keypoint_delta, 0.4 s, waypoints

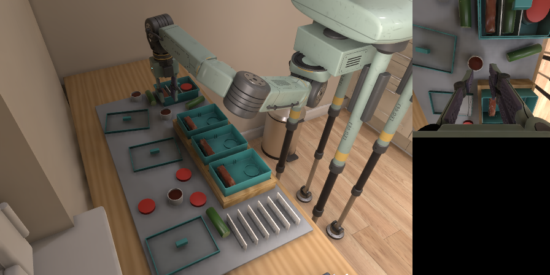R -138 610 888, 1 100 0, 91 -1 41, 31. Base. Camera 715, 0 67 74, 100 0 0

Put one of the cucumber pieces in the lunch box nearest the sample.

R414530604498499502499500501 B500500500
